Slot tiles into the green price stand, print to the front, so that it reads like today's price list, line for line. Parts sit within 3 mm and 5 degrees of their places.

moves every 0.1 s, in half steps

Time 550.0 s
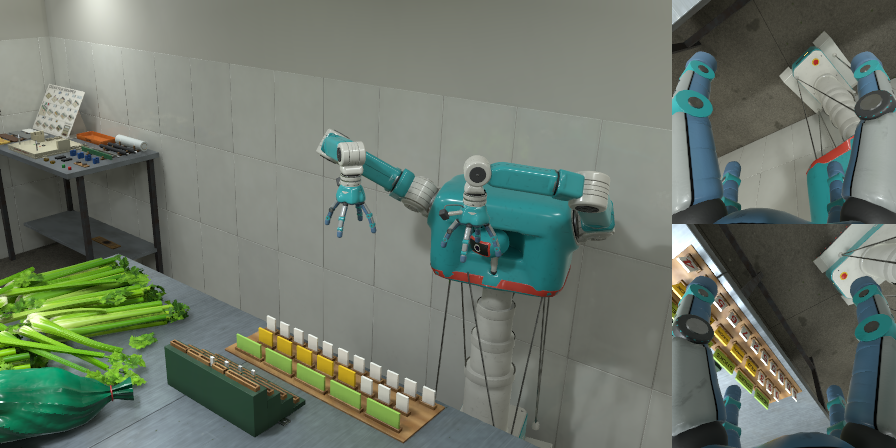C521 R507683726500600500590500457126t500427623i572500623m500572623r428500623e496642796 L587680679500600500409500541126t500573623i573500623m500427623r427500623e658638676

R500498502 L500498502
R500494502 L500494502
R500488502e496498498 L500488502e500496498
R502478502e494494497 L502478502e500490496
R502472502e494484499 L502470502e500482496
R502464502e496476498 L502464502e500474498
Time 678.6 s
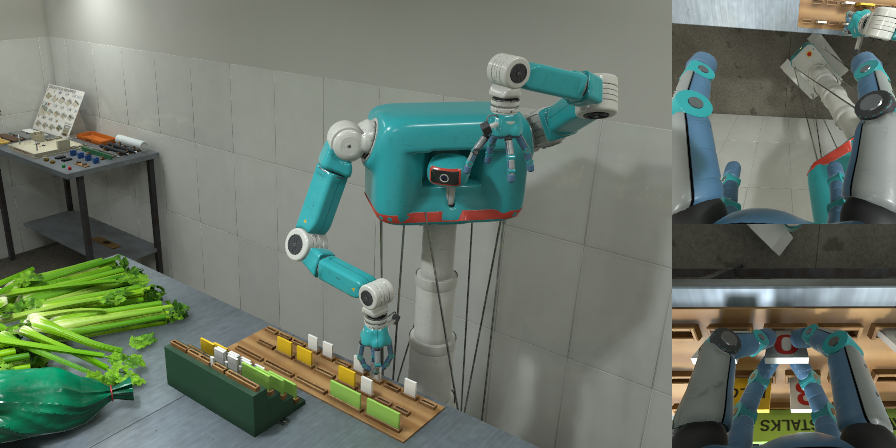C521 R523755653500600500509500400020t500482623i516500623m500516623r485500624e477690707 L588609627500600500401500485126t500573623i573500623m500427623r427500623e648575661

R500502500t500505500i495500500m500495500r506500500
Rt500506500i494500500m500494500r506500500
Rt500506500i494500500m500494500r506500500
Rt500502499i497500499m500497499r504500498
R500496502t500513491i480500487m500481487r521500486
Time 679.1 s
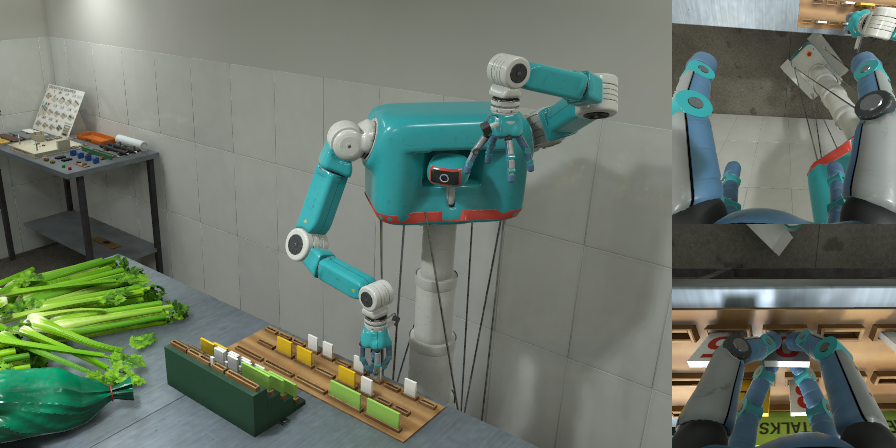C521 R524755653500600500509500400011t500487624i512500625m500512625r490500625e477690707 L588609627500600500401500485126t500573623i573500623m500427623r427500623e648575661

R500484502t500524482i466500471m500467471r535500469
R498466502t500530475i460500458m500461459r540500457
R494446501t500528476i461500459m500463461r539500458
R486432502t500527477
R466424500498500500500t500526478r539500459
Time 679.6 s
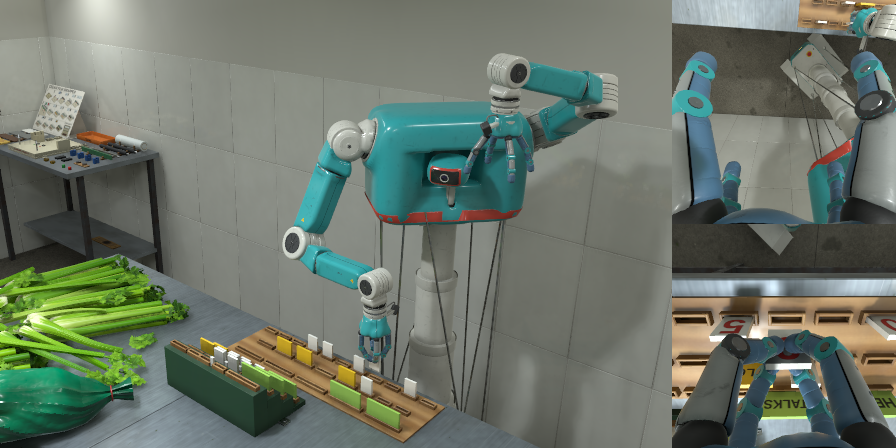C521 R522745653500600500509500400005t500491621i510500623m500509622r492500623e474689707 L588609627500600500401500485126t500573623i573500623m500427623r427500623e648575661

R443424498
R423436497
R411452496
R403466495498500500500
R401472493
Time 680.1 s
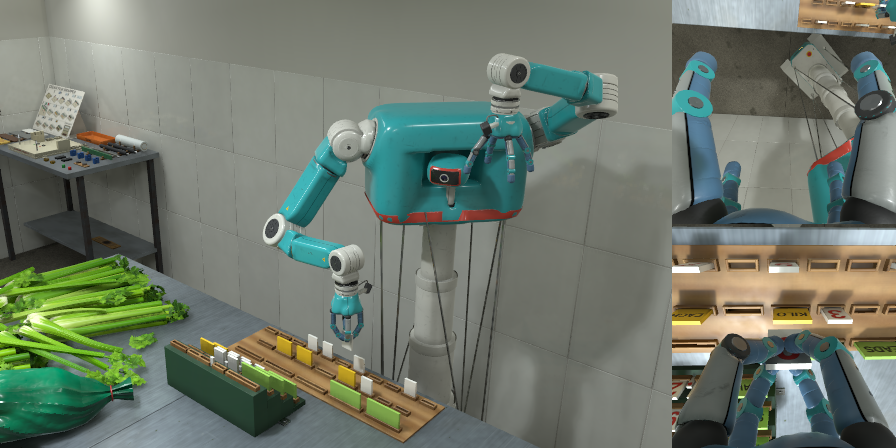C521 R502730652500600499509499400005t500491621i510500623m500509622r492500623e459681711 L588609627500600500401500485126t500573623i573500623m500427623r427500623e648575661

R401474495498498500500
R399474496
R399476494498500500500
R401476493
R399476496498500500500
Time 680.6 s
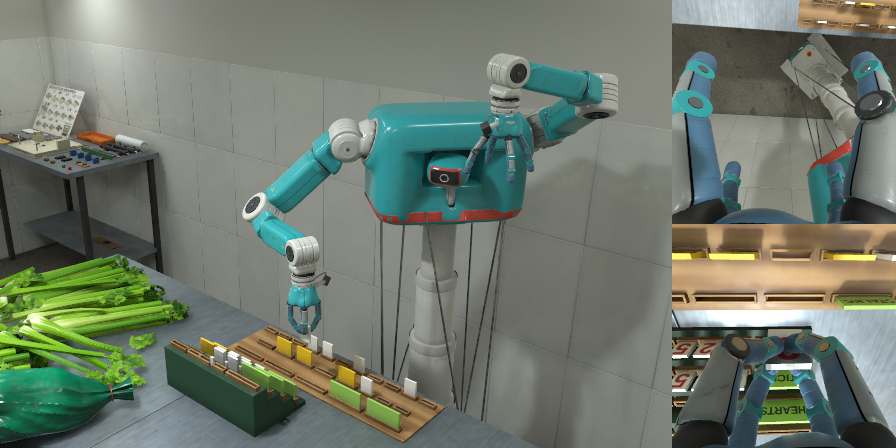C521 R475724650500600498509498400005t500491621i510500623m500509622r492500623e446669718 L588609627500600500401500485126t500573623i573500623m500427623r427500623e648575661

R399474496
R399474494498500500500
R401476493
R401476495
R399476496498500500500t500526480m500463462e483472506
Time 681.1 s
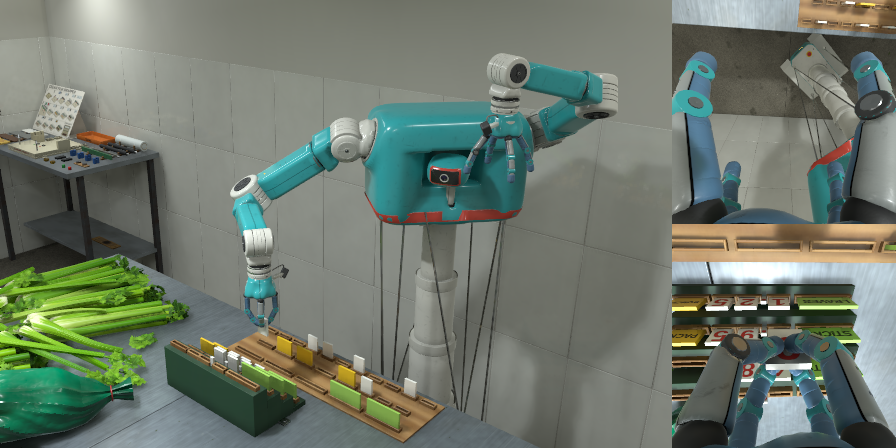C521 R448718649501600497509497400005t500491621i510500623m500509622r492500623e437657722 L588609627500600500401500485126t500573623i573500623m500427623r427500623e648575661

R399478496
R401484493
R401502493498498502500
R409524494
R433546498498500500500
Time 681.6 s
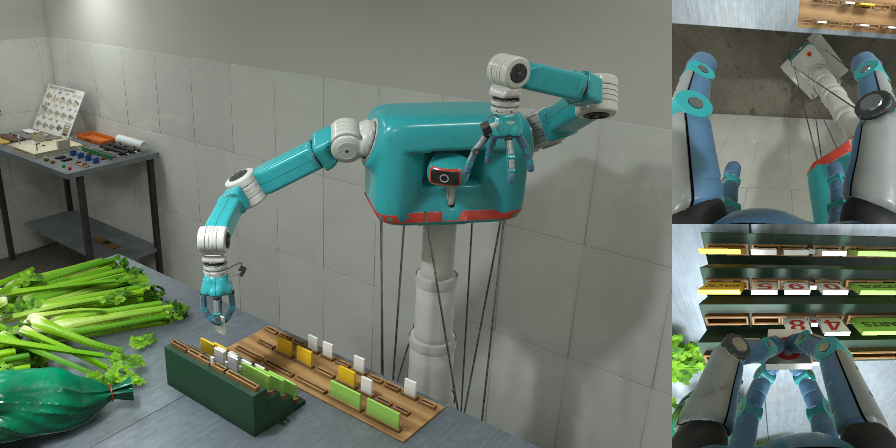C521 R421718647501600495510495401005t500491621i510500623m500509622r492500623e434653720 L588609627500600500401500485126t500573623i573500623m500427623r427500623e648575661

R460558499i461501458
R482554500
R494540501
R498520502
hold
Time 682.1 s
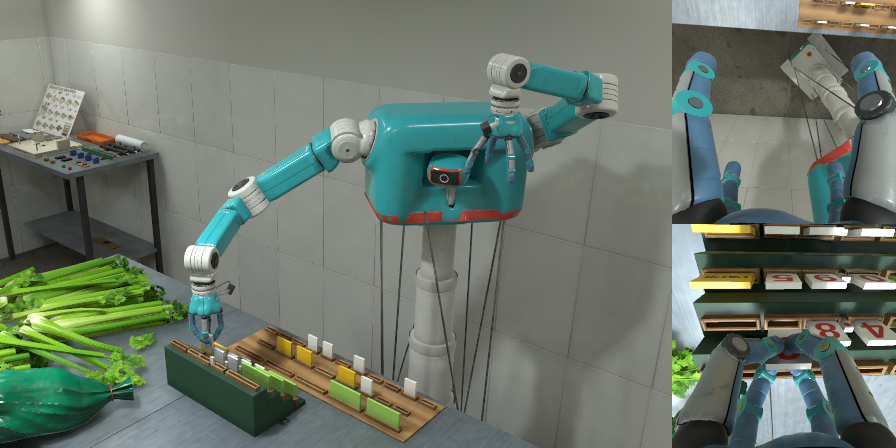C521 R415730647501600495510495401005t500491621i510500623m500509622r492500623e437658716 L588609627500600500401500485126t500573623i573500623m500427623r427500623e648575661

R500498502
hold
R500500502
R500508500498500502500
R498518500
R498520500498500502500
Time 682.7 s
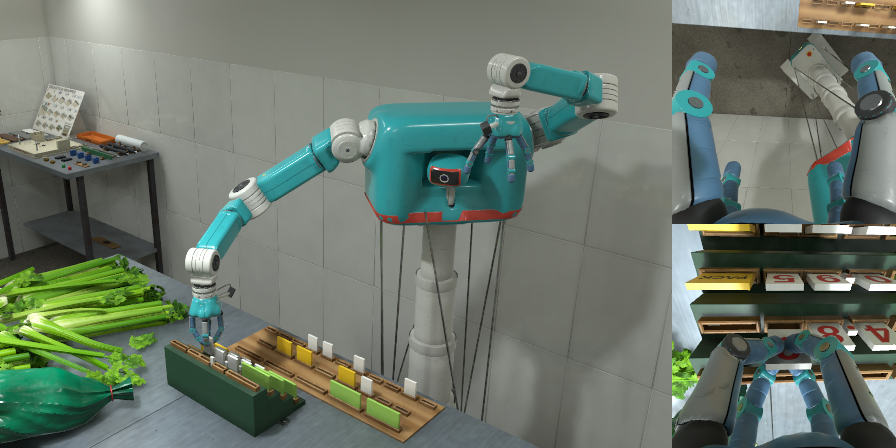C521 R415732647500600494510494401005t500491621i510500623m500509622r492500623e438659716 L588609627500600500401500485126t500573623i573500623m500427623r427500623e648575661

R500518500
R500518502
R500518502t500525480i461501457r539501458
hold
hold
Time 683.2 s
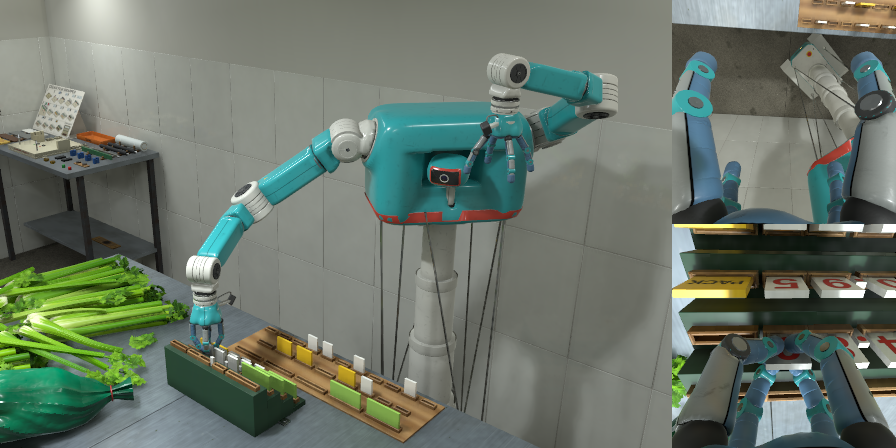C521 R415737647500600494510494401005t500491621i510500623m500509622r492500623e439661715 L588609627500600500401500485126t500573623i573500623m500427623r427500623e648575661

hold
Rt500514492i475501482m500477484r524501483
Rt500500501i499500500m500499500r501500500
Rt500499500i501500500m500501500r499500500
Rt500498499i503500500m500503500r498500500
Rt500498499i503500499m500502499r498500499
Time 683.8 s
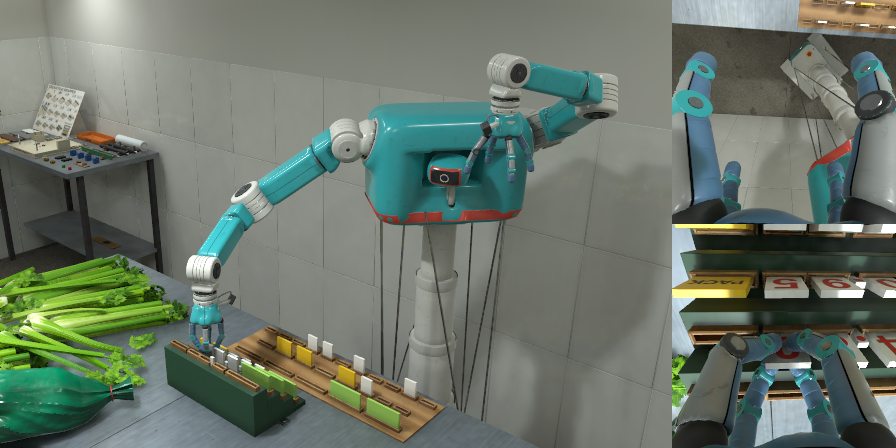C521 R415737647500600494510494401010t500488622i512500623m500511623r489500624e439661715 L588609627500600500401500485126t500573623i573500623m500427623r427500623e648575661

hold
hold
Rm500501500
hold
Rt500500499
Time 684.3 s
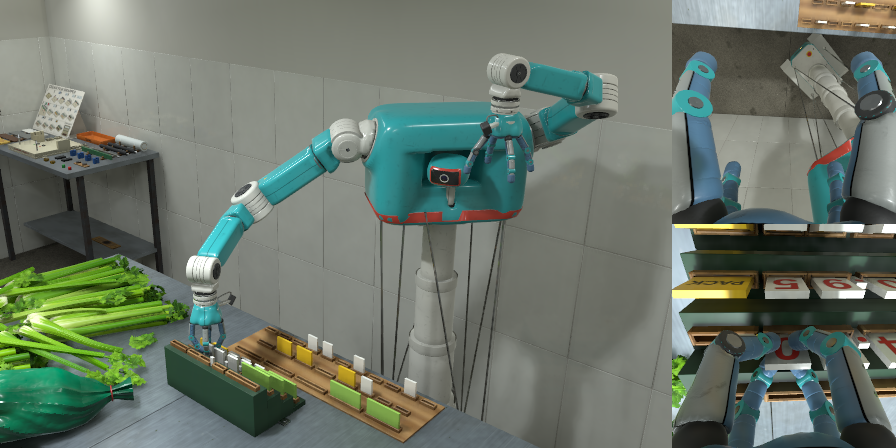C521 R415737647500600494510494401013t500486622i514500623m500513622r488500623e439661715 L588609627500600500401500485126t500573623i573500623m500427623r427500623e648575661

hold
hold
hold
R500476502t500490501i510500500m500510500r488500500
R500452502t500488502i511500501m500512501r487500500
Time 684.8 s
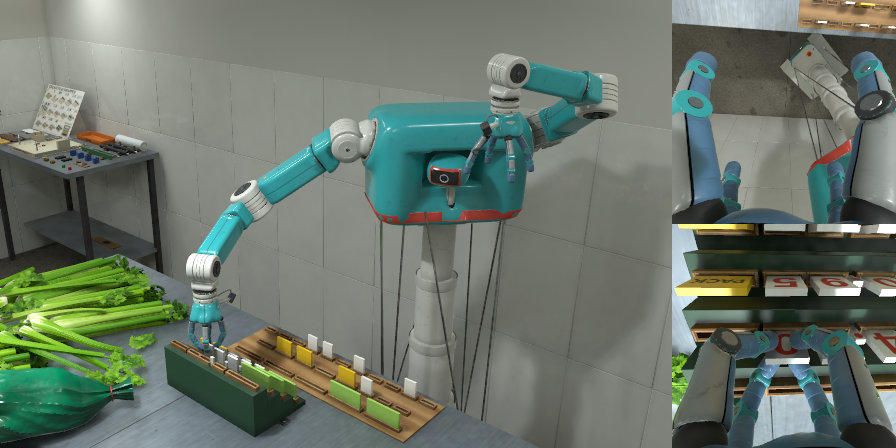C521 R415734647500600494510494401022t500481622i518500623m500517622r483500623e439660715 L588609626500600500401500485126t500573623i573500623m500427623r427500623e648575661

R500430502
R509426507502500500500t500496501
R531448527
R556482546504500500500
R569514558i501500500m500501500r499500500
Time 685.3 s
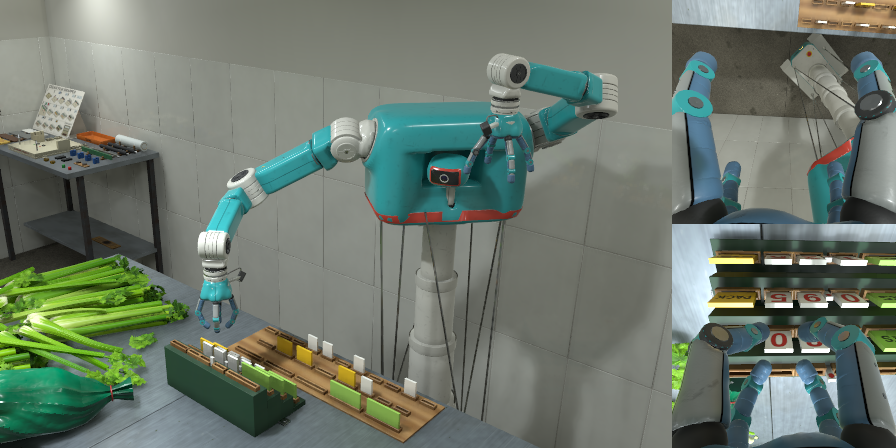C521 R424723653499600496510496401037t500475623i525500623m500525623r475500623e435654724 L588609627500600500401500485126t500573623i573500623m500427623r427500623e648575661

R573532560502500498500
R576542562504502498500
R576542562
R576542562504502500500
R575542560
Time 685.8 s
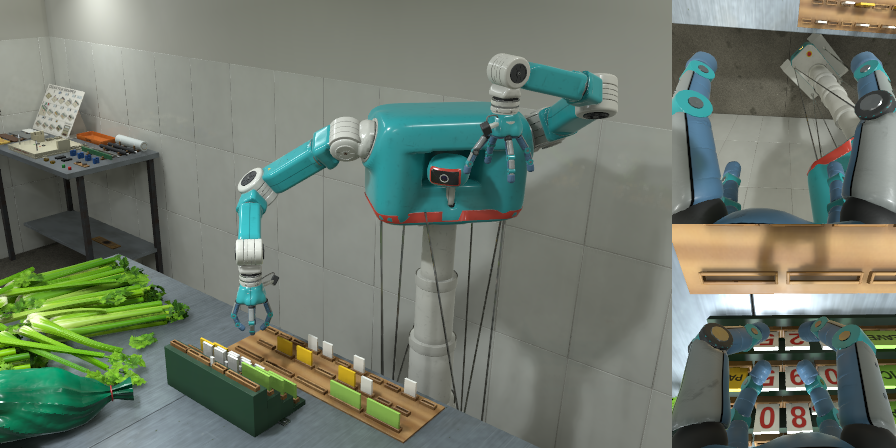C521 R444734670500600499509499400038t500475623i526500623m500526623r474500623e441658738 L588609627500600500401500485126t500573623i573500623m500427623r427500623e648575661

R569538554502500500500
R560534549502500500500
R549526541502500500500
R536518530
R520510516
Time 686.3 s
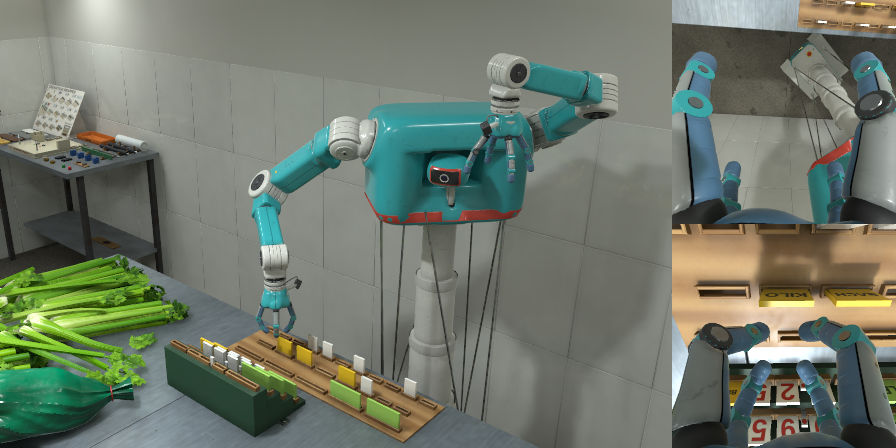C521 R457742680500600500509500400038t500475623i526500624m500526623r474500623e448662747 L588609627500600500401500485126t500573623i573500623m500427623r427500623e648575661

hold
R500498502
hold
R500502504t500504500i495500500m500495500r504500500
R512524515t500505500i494500500r505500500e517514510
R521544526t500505500i494500500m500494500e528522515
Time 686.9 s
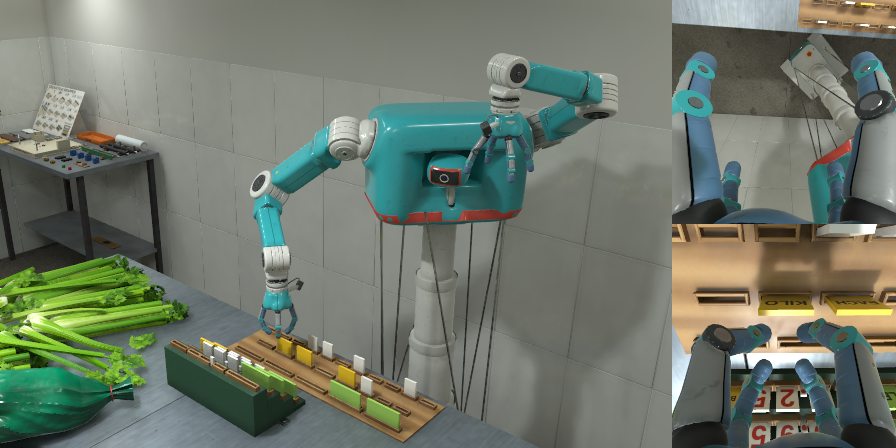C521 R459744682500600500509500400032t500478623i522500624m500523623r477500623e449664748 L588609627500600500401500485126t500573623i573500623m500427623r427500623e648575661

R519548524t500505500i494500500m500494500r505500500
R510542515t500505500i494500500m500494500r505500500
R504532504t500505500i494500500m500494500r505500500
R502522500t500505500i494500500m500494500r505500500
R500512500t500505500i494500499m500494499r505500500
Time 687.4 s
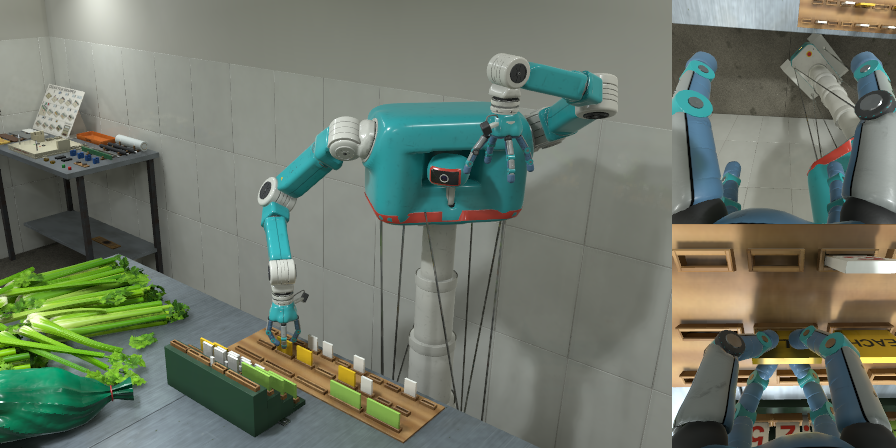C521 R462754685500600500509500400018t500484623i515500624m500516624r483500623e454668749 L588609627500600500401500485126t500573623i573500623m500427623r427500623e648575661

Rt500505500i493500499m500494499r505500500
Rt500505500i494500500r505500500
Rt500502500i499500500m500499500r506500500
Rt500507496i489500494m500489494r510500495
R500496500t500519487i472500479m500472480r526500481
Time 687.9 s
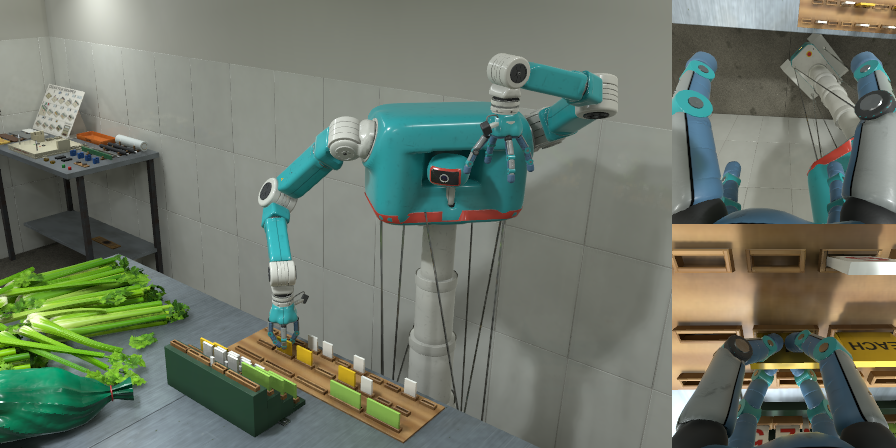C521 R462755685500600500509500400007t500490623i510500624m500511623r489500623e454668749 L588609627500600500401500485126t500573623i573500623m500427623r427500623e648575661

R500482500t500528477i461500462m500461463r537500464
R496466500t500529475i460500458m500461460r538500461
R483456494t500528476r537500462
R466450484498498500500
R444448472t500527477
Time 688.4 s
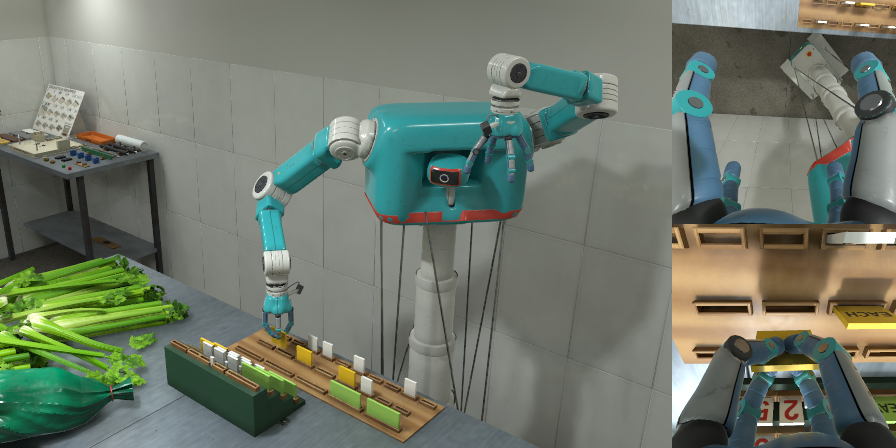C521 R456746683500600499510499400004t500492622i509500623m500510622r490500622e450664749 L588609627500600500401500485126t500573623i573500623m500427623r427500623e648575661

R427450464
R419454459498500498500
R417456457
R417458457496500500500
R417458457
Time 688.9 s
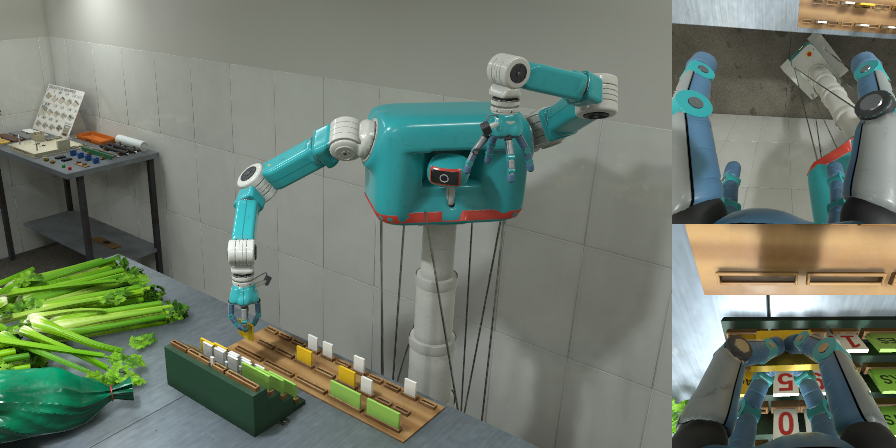C521 R434734672500600497510497401004t500492622i509500623m500510622r490500622e440656741 L588609627500600500401500485126t500573623i573500623m500427623r427500623e648575661

R417458459498500500500
R417458459498500500500
R417462457498500500500
R417468457498500500500
R423484463498500500500
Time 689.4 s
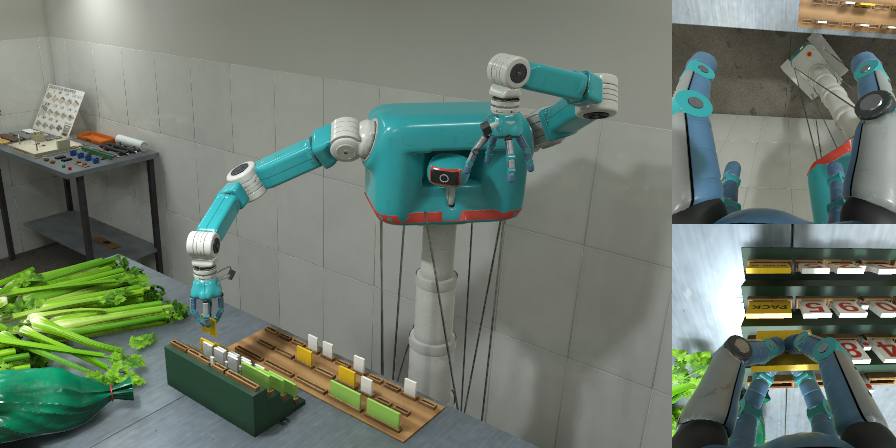C521 R412725660501600496509496401004t500492622i509500623m500510622r490500622e434651729 L588609627500600500401500485126t500573623i573500623m500427623r427500623e648575661

R436502469496500500500
R459520481
R483528492
R496520500
hold
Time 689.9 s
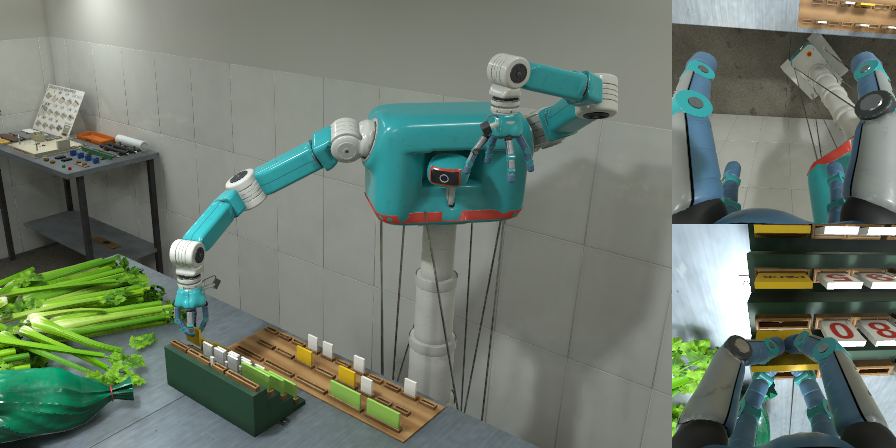C521 R404730656501600494510494401004t500492622i509500623m500510622r490500622e435653721 L588609627500600500401500485126t500573623i573500623m500427623r427500623e648575661

hold
hold
R500508500500500498500t500526478i461501458m501461460r537501462
R500518500
R500522500
R500518502
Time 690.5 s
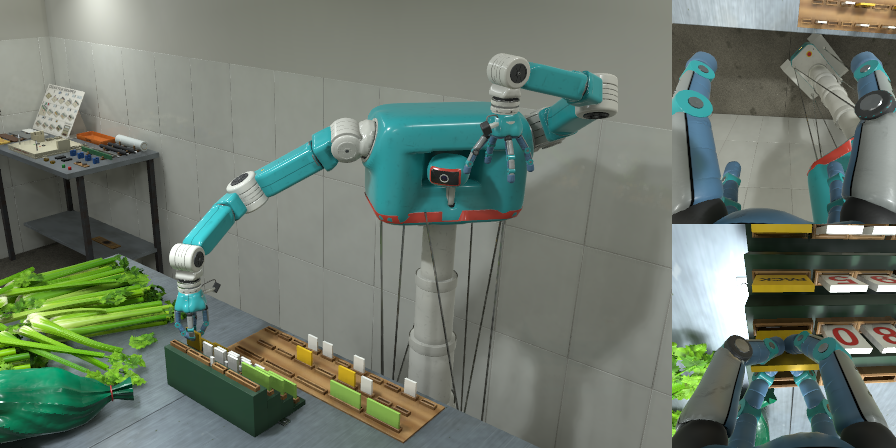C521 R404733656502600494510494401004t500492622i509500623m500510622r490500622e436655719 L588609627500600500401500485126t500573623i573500623m500427623r427500623e648575661

R500516502
R500516502
R500510502
Ri461501457m501461460r537501462
R500498502i461501457m501461460r537501462
Rt501526479i461501458m501461460r537501463
Rt501521485i467501470m501467472r531501474
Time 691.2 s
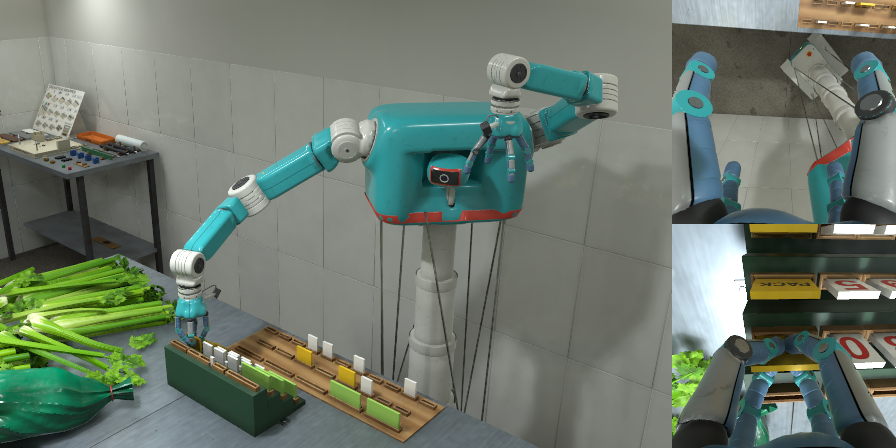C521 R404737656502600494510494401004t500492622i509500623m500510622r490500622e437657718 L588609627500600500401500485126t500573623i573500623m500427623r427500623e648575661

Rt500508496i487501492m501487493r512501493
Rt500499500i501500500m500501500r499500500
Rt500498500i502500500m500502500r498500500
Rt500497500i503500500m500503500r497500500
Rt500498499
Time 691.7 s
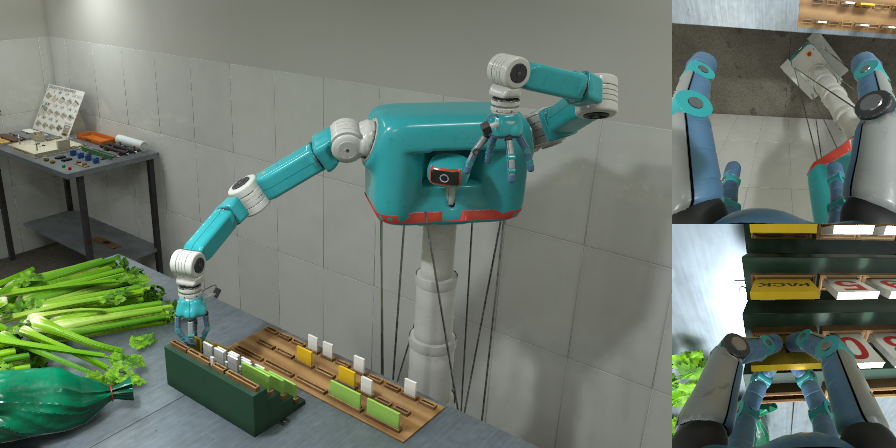C521 R404737656502600494510494401010t500489623i511500623m500513623r488500623e437657718 L588609627500600500401500485126t500573623i573500623m500427623r427500623e648575661

Ri502500499m500502499
Rt500499499r499500499
R500498500i501500500
hold
hold
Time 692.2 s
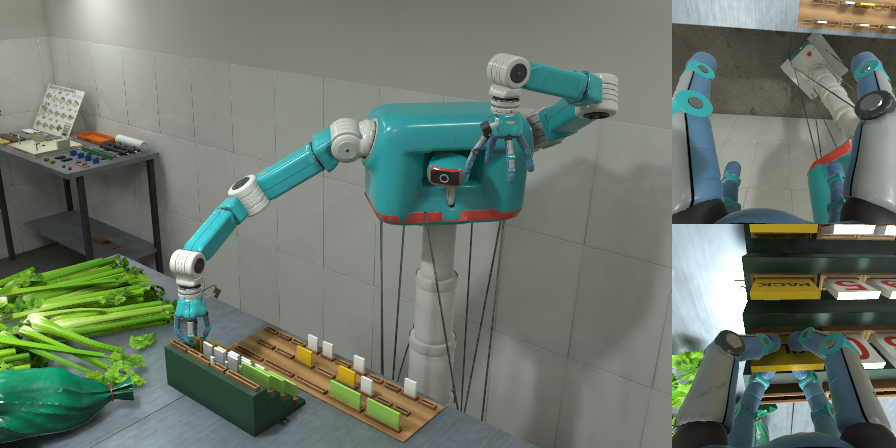C521 R404737656502600494510494401014t500487621i514500623m500515622r486500622e437657718 L588609627500600500401500485126t500573623i573500623m500427623r427500623e648575661

R500476502t500494501i507500500m500505501r495500501
R500450502t500488501i512500500m500511501r489500501
R502428500t500489501
R509422495t500493501
R538438483
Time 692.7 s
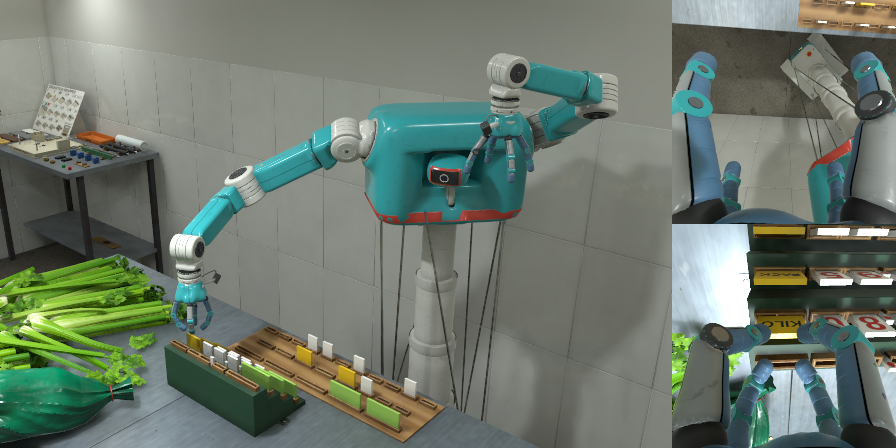C521 R405724656501600494510494401036t500475623i524500623m500524623r476500623e433650722 L588609627500600500401500485126t500573623i573500623m500427623r427500623e648575661

R569464470502500500500
R586492462
R596510459502500498500
R598518459502500498500
R598518459502500500500e522540465
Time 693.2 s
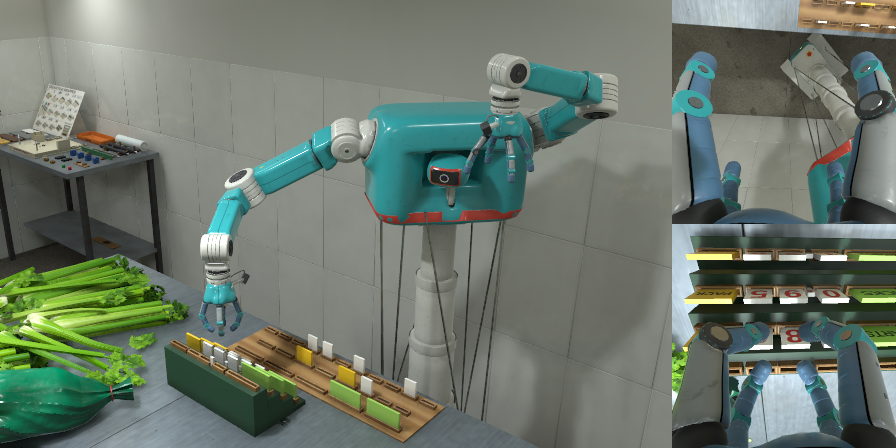C521 R428722646502600496509496401038t500474623i526500623m500526623r475500623e435653718 L588609627500600500401500485126t500573623i573500623m500427623r427500623e648575661

R598518457
R600518456502500500500
R600518458
R598518459
R598518459
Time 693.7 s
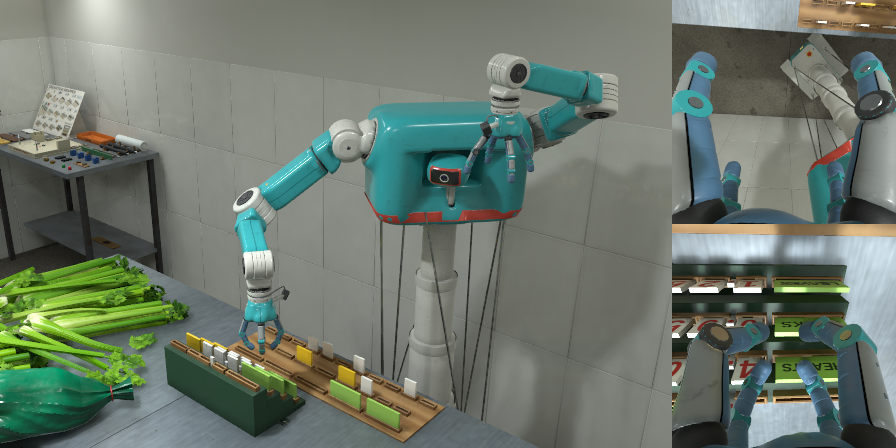C521 R454728634501600497509497400038t500474623i526500623m500526623r475500623e443664706 L588609627500600500401500485126t500573623i573500623m500427623r427500623e648575661

R598516459502500500500
R596516459
R596518459
R598518459502500500500
R598518459
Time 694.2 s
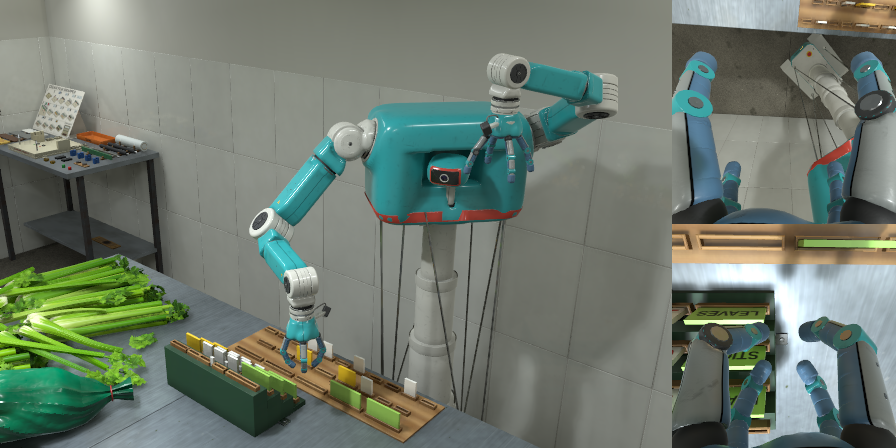C521 R480734622501600498509498400038t500474623i526500623m500526623r475500623e456673691 L588609627500600500401500485126t500573623i573500623m500427623r427500623e648575661

R598518459
R598518459500502500500
R598516459
R598516459502500500500
R590514461
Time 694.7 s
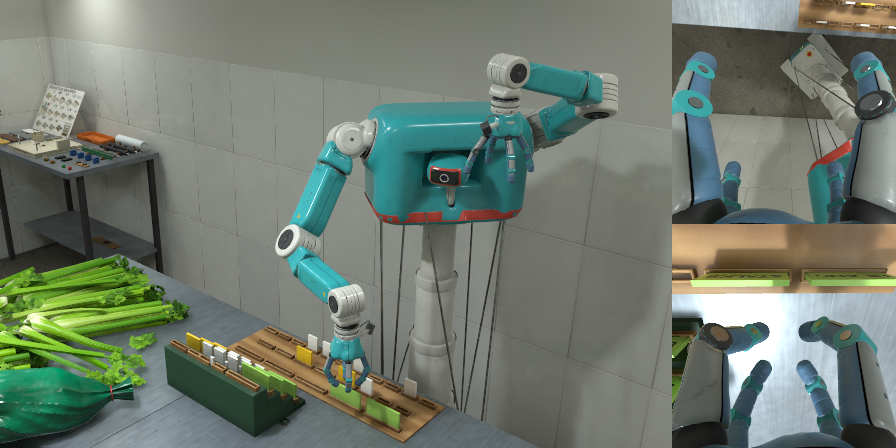C521 R507739610500600500509500400038t500474623i526500623m500526623r475500623e475678675 L588609627500600500401500485126t500573623i573500623m500427623r427500623e648575661

R579512467
R564510475500500500500
R546508483
R525502491
hold
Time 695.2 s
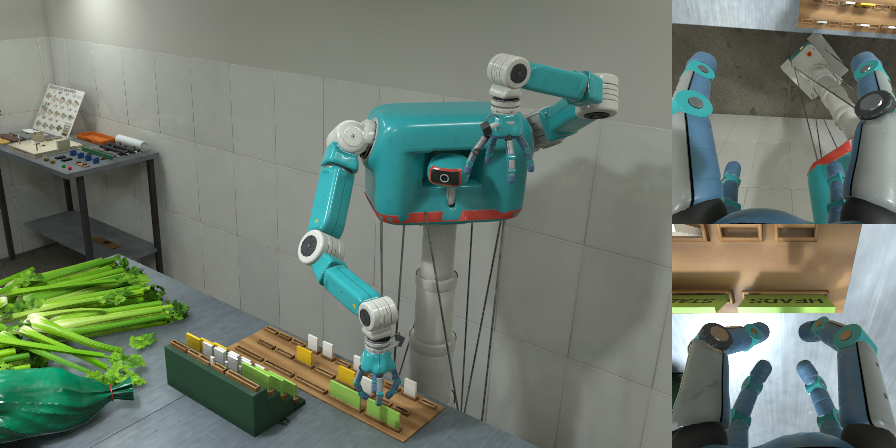C521 R522742604500600500509500400038t500474623i526500623m500526623r475500623e488677667 L588609626500600500401500485126t500573623i573500623m500427623r427500623e648575661

hold
hold
hold
R512524515t500504500i496500500m500496500r504500500
R521550528t500505500m500495500
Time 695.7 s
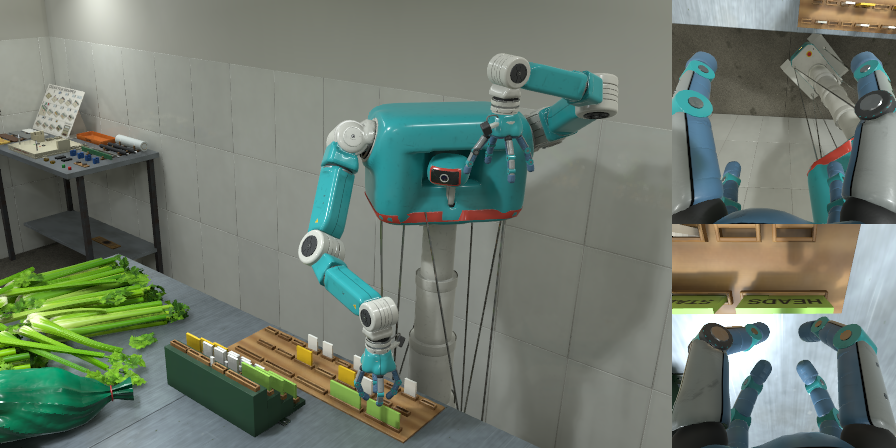C521 R522744604500600500509500400036t500475623i525500623m500525623r475500623e489677667 L588609626500600500401500485126t500573623i573500623m500427623r427500623e648575661

R519554526t500505500i496500500m500495500r504500500
R510540513t500505500i495500500m500495500r505500500
R505530506t500505500m500495500
R500522502t500505500i495500500m500495500r505500500
R500510500t500505500i495500500m500495500r505500500
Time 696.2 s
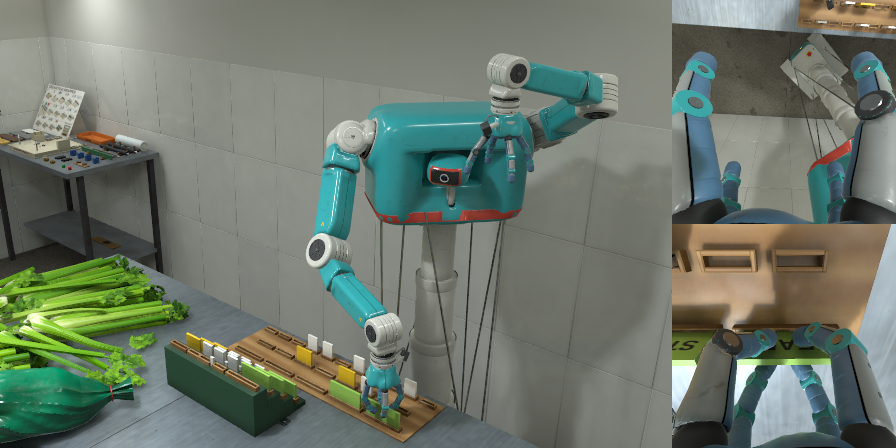C521 R525755608500600500509500400021t500483623i519500623m500518623r482500623e493680669 L588609626500600500401500485126t500573623i573500623m500427623r427500623e648575661

Rt500505500i495500500m500495500r505500500
R500498502t500505500i495500500m500494500r505500500
R500498502t500505500i495500500m500494500r505500500
Rt500502500i495500500m500494500r505500500
R500494502t500500499i495500500m500499499r501500500
